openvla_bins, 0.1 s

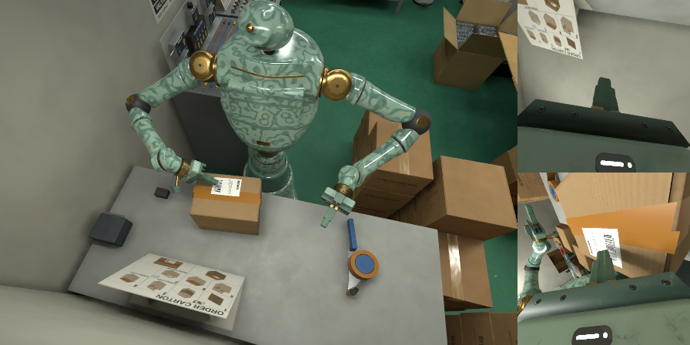R -177 37 1045, 75 39 53, -65 32 69, 0. L 233 181 934, -55 80 -26, 83 48 -28, 0. Base. Camera 1148, -2 -49 -87

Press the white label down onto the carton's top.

129 129 131 128 128 128 0 128 128 128 128 128 128 0 128 128 128
